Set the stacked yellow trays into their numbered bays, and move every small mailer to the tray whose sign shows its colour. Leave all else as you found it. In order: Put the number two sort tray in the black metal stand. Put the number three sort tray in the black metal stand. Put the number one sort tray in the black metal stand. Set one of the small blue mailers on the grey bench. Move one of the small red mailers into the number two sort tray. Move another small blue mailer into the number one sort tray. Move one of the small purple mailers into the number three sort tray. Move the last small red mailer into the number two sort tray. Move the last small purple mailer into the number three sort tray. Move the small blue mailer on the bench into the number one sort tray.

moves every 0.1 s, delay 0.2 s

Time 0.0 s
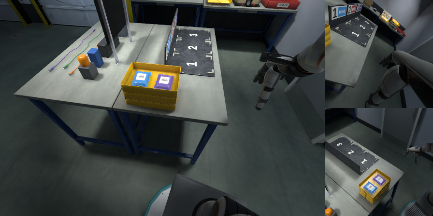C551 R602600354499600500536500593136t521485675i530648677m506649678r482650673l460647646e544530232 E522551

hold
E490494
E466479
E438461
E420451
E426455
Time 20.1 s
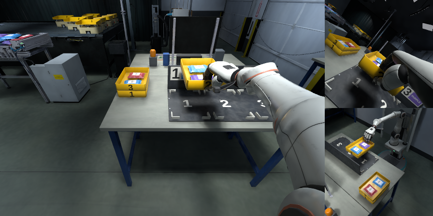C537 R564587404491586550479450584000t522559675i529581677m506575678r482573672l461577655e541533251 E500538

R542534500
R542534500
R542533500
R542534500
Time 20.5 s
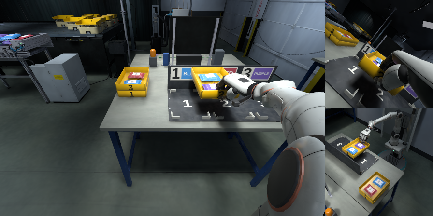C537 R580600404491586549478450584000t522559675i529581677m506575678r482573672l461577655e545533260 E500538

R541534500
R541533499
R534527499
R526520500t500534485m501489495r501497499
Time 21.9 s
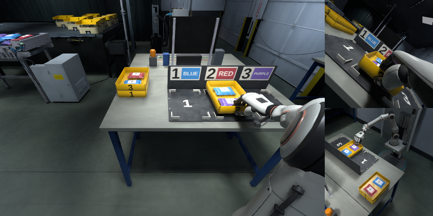C537 R608624405492587549479450584000t522559676i529581677m507575678r483573672l461577655e563538279 E500538

hold
hold
R501503501
R502510502503500501500
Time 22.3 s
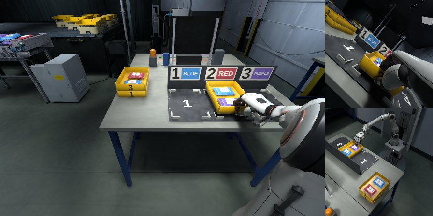C537 R608624405492587549479450584000t522559676i529581677m507575678r483573672l461577655e563538279 E500538

R502514501
R500513500
R499511499
R499510499
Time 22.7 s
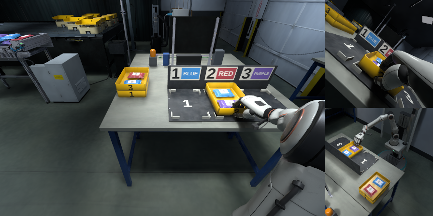C537 R609630406491586550479450584000t522559676i529581677m507575678r483573672l461577655e565539282 E500538

R500505499
Rt499533485m500488494l500498500
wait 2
R500496501
R500489503
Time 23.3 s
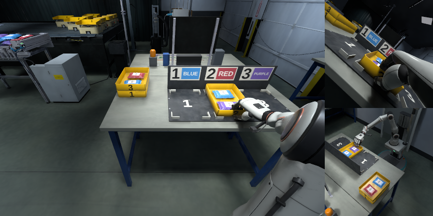C537 R609632406491586551479449583000t522559675i529581677m506575678r483573672l461577655e567540283 E500538

R499483504
R499482503
hold
R500495499
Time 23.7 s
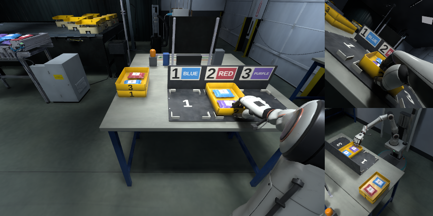C537 R608628408491586550479450584000t522559676i529581677m506575678r483573672l461576655e565539282 E500538

hold
hold
R499501498
R499506497
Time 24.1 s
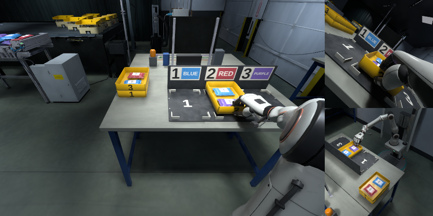C537 R608627408491586550479450584000t522559676i529581677m506575678r483573672l461576655e565539282 E500538

R500508496
R500508496
R499508496
R499507497503500499500
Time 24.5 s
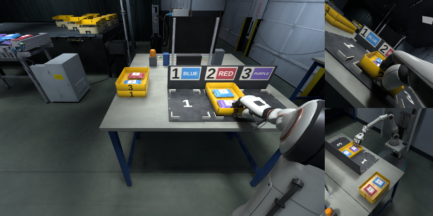C537 R608630407491586550479450584000t522559676i529581677m506575678r483573672l461576655e566539282 E500538

R500503498t498532485l501499499
hold
hold
R500495500
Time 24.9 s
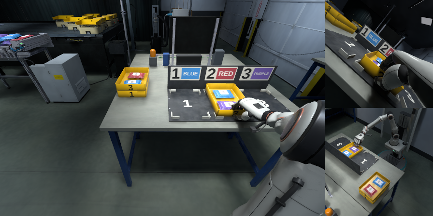C537 R609632407492586551479449583000t522559675i529581677m506575678r483573672l461576655e566539283 E500538

R500488502
R499483504
R499483504
R499489501
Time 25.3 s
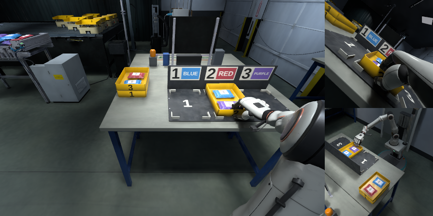C537 R609631407492586550479449584000t522559676i529581677m506575678r483573672l461577655e566539283 E500538

hold
hold
hold
R500501498
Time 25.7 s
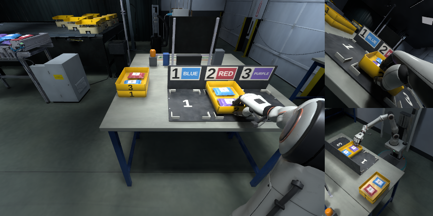C537 R608627408492586550479450584000t522559676i529581677m506575678r483573672l461577655e565539282 E500538

R500506497
R500509496
R499508496
R499508496
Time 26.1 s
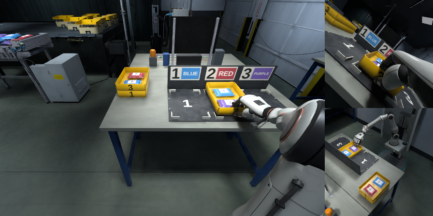C537 R609629407492586550479449584000t522559675i529581677m506575678r483573672l461577655e565539282 E500538

R499506496502500501500
R500503497
R500503498
hold
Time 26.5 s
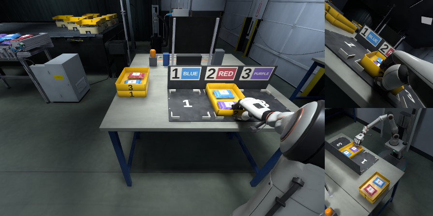C537 R608632407491586551480449583000t522559675i529581677m506575678r483573672l461577655e566540283 E500538

hold
R499501497
R499499495
R499497495
R499496495
R499498497
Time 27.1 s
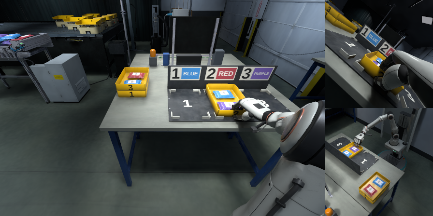C537 R608632405491586550480449584000t522559675i529581677m506575678r483573672l461577655e566539282 E500538

R500499498
R500500499t497531485i499480492m501488493l501498499
hold
hold
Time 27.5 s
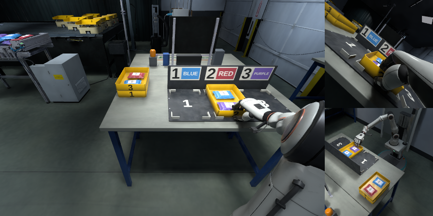C537 R608632405491586550480449584000t522559675i529581677m506575678r483573672l461576654e566539282 E500538

R500500499500500500500t498516494i500490497m500494497r500498499l500499500
R500499499t500500501i501500500m499500500r500500501l500500501
Rt500499500i500501500m500501500r500501500l500501500
R499498498t500499500i500501500m500501500r500502500l500502500
R499498499t499498499i500501499m500502499r500502499l500503500
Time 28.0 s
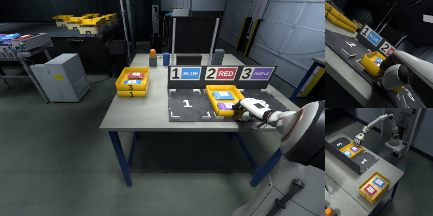C537 R608632405491587548479451585000t522558676i530583677m506576678r482573673l460577655e566539282 E500538

R499494499t499497499i500501499m500502499r500503500l500503500
R500481499t499489500i500509500m500511500r500511500l499512500
R498466500t499483501i500515501m500516500r500513499l500515500
R489452503t500486501i500512501m500513500r500511499
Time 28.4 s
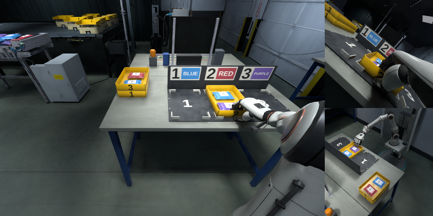C537 R608631405491587549480450584005t522556675i530585677m506578678r482576672l461580655e565539282 E500538

R478446507t500493501i500505501r500510500l501507500
R461455513499501499500i500499500l500503500
R447468518498502499500i500497500r500504501
R438480521i500496500l500501500
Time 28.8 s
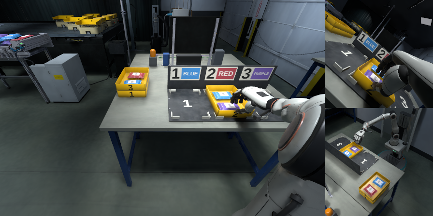C537 R604613406491586550480449584035t521540676i530599678m506593678r482590672l461595655e558536275 E500538

R436483522499501500500i500496500
R437485521499501501500
R437485521500501501500
R437486521500501500500
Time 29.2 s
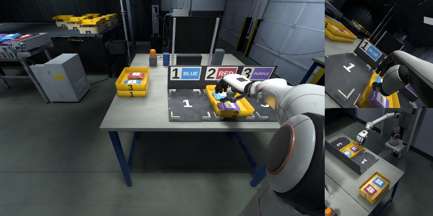C537 R579602415493588547481453586033t521540677i530594678m506593678r482594673l461597655e549534269 E500538

R436485522499501500500
R443486519
R447487518500501501500
R449488517
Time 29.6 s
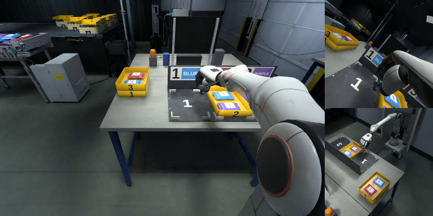C537 R551596424494589545483455588032t521540677i530593678m506593678r482594673l461597655e546533268 E500538

R452490516
R453492516500500501500
R452494516
R452497516500500501500
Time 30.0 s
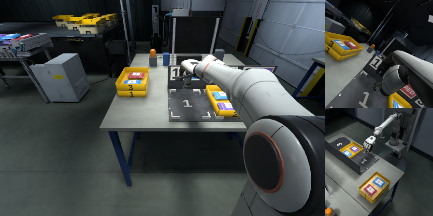C537 R530592431494590544485456588032t521540677i530593678m506593678r482594673l461597655e544534272 E500538

R449499516
R444501518500500500500
R438504520
R437509521501501501500
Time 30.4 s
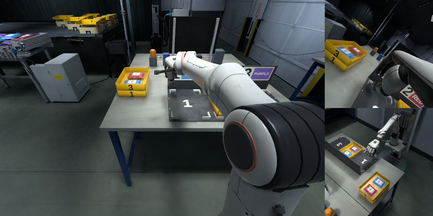C537 R508591438494590542485457589032t521540677i530593678m506593678r482594673l461597655e540536281 E500538

R438512521
R438513521
R440513521
R440513521
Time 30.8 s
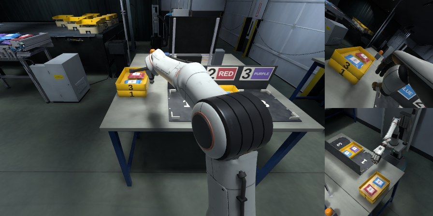C537 R481594447494591542486458590032t521540677i530593678m506593678r482594673l461597655e531542295 E500538

R445513519
R454510516
R468507511
R485503505
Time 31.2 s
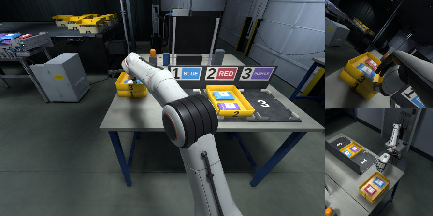C537 R455600455495591542486458590032t521540677i530593678m506593678r482594673l461597655e517553308 E500538

hold
R503498500
hold
hold
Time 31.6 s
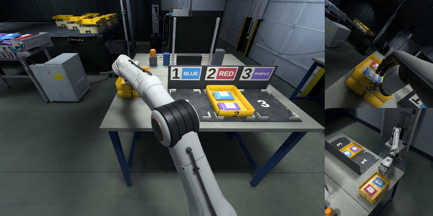C537 R446603458494590542486457589032t521540677i530593678m506593678r482594673l461597655e512559313 E500538

hold
R502499499
R503499499
hold
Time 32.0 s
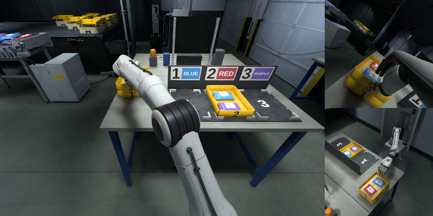C537 R446603459494590543486457589032t521540677i530593678m506593678r482594673l461597655e512559313 E500538

R502499499
hold
hold
R501514499t500505500i500497500m500496500r500495500l500496500
R501529499500501500500i500496500m500495500l500495500
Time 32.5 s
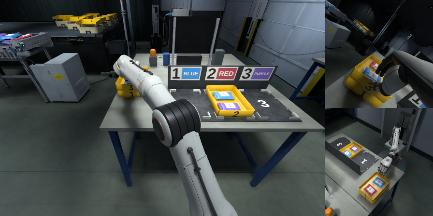C537 R446603459494590543486457589032t521540677i530593678m506593678r482594673l461597655e513559313 E500538

R500535499t500505500m500495500r500495500l500495500
R500527499t500505500i500496500m500495500r500495500l500495500
R501520498t500504500i500496500m500495500r500495500l500495500
R501516499t500504500i500496500m500495500r500495500l500495500
